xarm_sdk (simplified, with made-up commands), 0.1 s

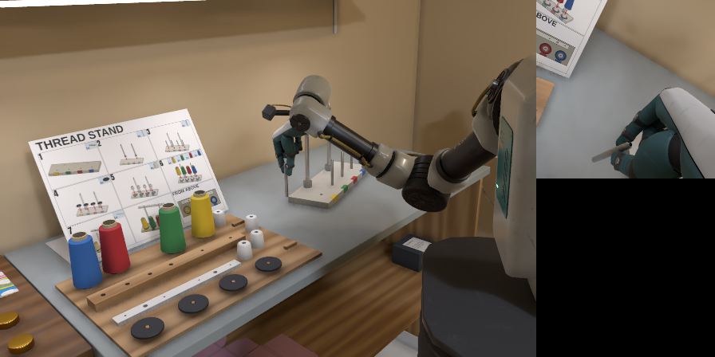R 487 -484 137, 0 0 -100, 70 -72 0, 0, tips 15 36 124, 16 55 126, 7 44 68, -10 41 60, -22 40 54. Base. Camera 192 614 523, 28 -90 -34, -96 -28 -5
arm.set_servo_cartesian([487.1, -484.2, 136.7, -179.9, -0.1, 44.2])
arm.set_gripper_position(0)
arm.move_thumb(14.7, 36.1, 124.3)
arm.move_index(16.3, 55.1, 125.6)
arm.move_middle(6.5, 43.5, 67.9)
arm.move_ring(-9.7, 41.3, 59.9)
arm.move_little(-21.6, 40.0, 54.4)
base.move(0.0, 0.0, 0.0)

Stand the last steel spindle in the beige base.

arm.set_servo_cartesian([459.6, -539.2, 131.7, -180.1, 0.2, 35.2])
arm.set_gripper_position(1)
arm.move_thumb(15.6, 40.6, 123.1)
arm.move_index(16.7, 49.7, 124.2)
arm.move_middle(6.5, 43.6, 67.3)
arm.move_ring(-9.8, 41.4, 59.4)
arm.move_little(-21.3, 40.0, 54.6)
base.move(0.1, 0.1, 0.0)
